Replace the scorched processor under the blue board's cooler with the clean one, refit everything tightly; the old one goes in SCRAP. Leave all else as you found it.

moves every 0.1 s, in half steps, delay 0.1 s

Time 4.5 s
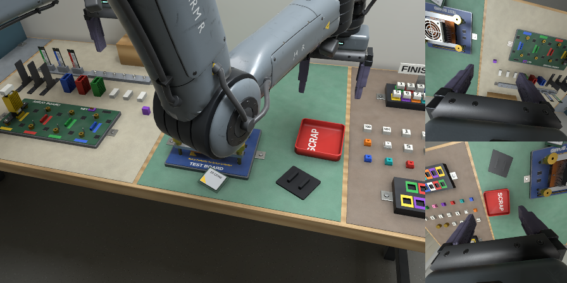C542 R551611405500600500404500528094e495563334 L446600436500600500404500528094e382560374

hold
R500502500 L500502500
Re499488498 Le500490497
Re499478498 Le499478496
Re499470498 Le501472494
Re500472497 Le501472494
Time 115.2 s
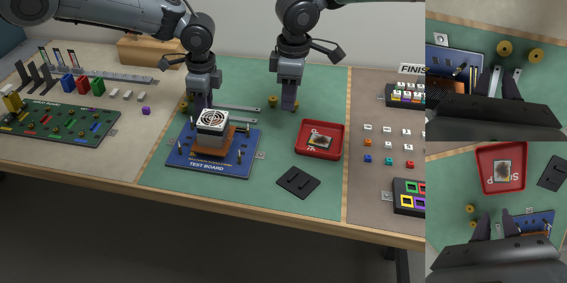C542 R535632424500600500472500404028e576542364 L487650441500600500528500596029e422551403

L500508500
hold
L500502500
L500500500500500500471
hold
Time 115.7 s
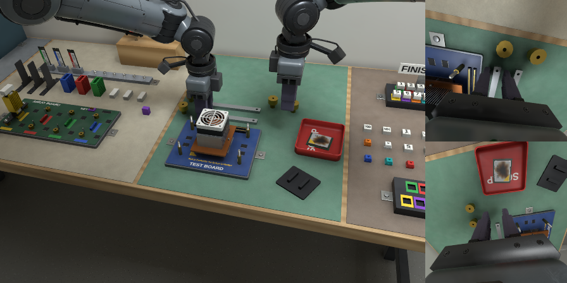C542 R535632424500600500472500404028e576542364 L487651441500600500528500596029e422551403

L500500500
hold
hold
hold
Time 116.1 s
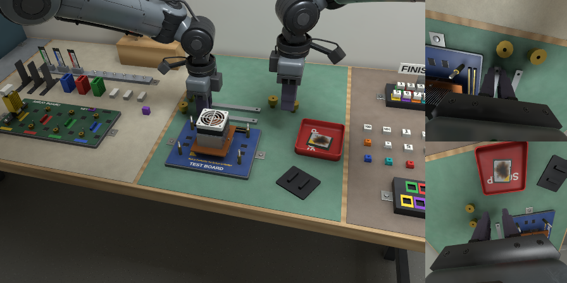C542 R535632424500600500472500404028e576542364 L487651441500600500528500596013e422551403

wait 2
L500492500
L497484500
L489474496
L476464491
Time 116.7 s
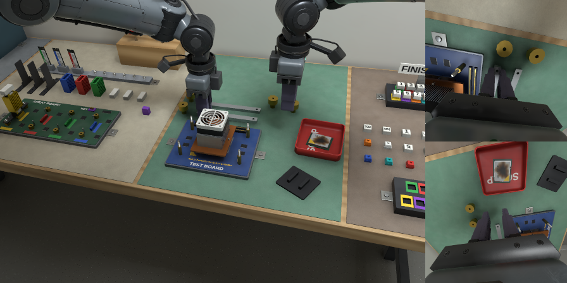C542 R535632424500600500472500404028e576542364 L486649441500600500528500596013e420552402

L456454485
R497502502 L440450482
R484506515 L432448478
R468512531 L429448478
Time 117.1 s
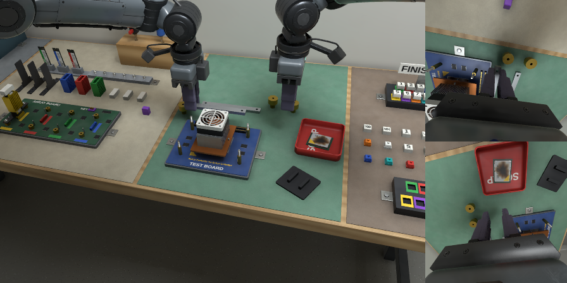C542 R535633425500600500472500404028e575542366 L476638437500600500528500596013e408554393

R454518549 L429450478
R447522559 L432454478
R444526559 L447464482e501510437
R446530555 L462474486e517510442
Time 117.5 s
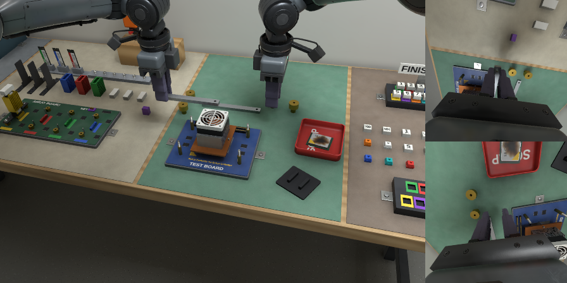C542 R525637436500600500472500404028e562542377 L461627433500600500528500596013e403556379

R461530541 L481488491e514506465
R476524528 L493496498e506502488
R490516513 L500500500e502502499
Le499502498
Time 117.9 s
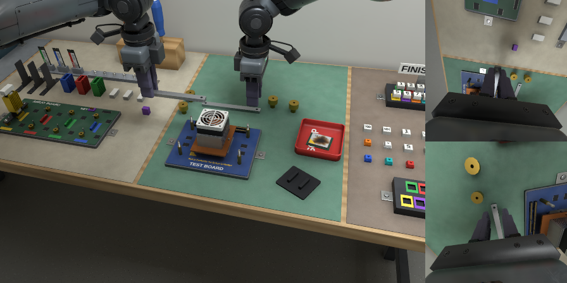C542 R517643444500600499472499404028e552541385 L457625431500600500528500596013e405556375

hold
R500500500
hold
hold
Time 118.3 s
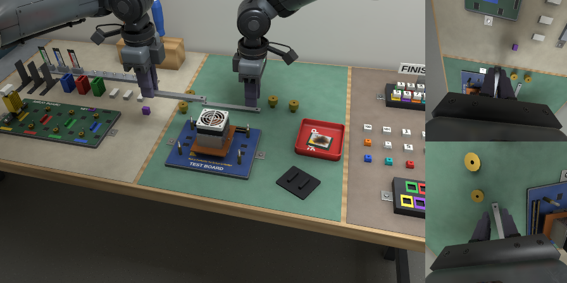C542 R517644444500600500472500404028e552541384 L457625431500600500528500596013e405557375

R502518499
R502534499
R500532500
R498522501
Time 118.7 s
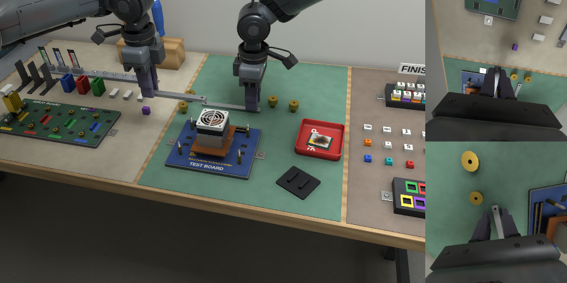C542 R517648444500600500472500404028e549541386 L457625431500600500528500596013e405557375

R500514500
R499508498
R500504500
hold
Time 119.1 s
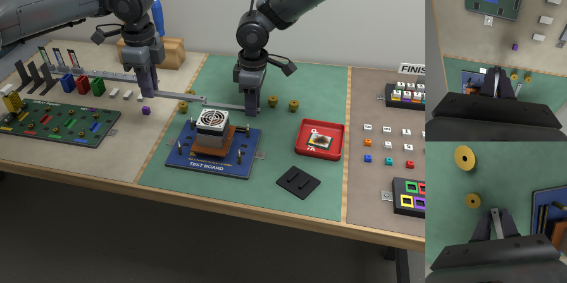C542 R517651444500600500472500404028e547541386 L457625431500600500528500596013e405557375

hold
R500500500500500500472
hold
hold
hold
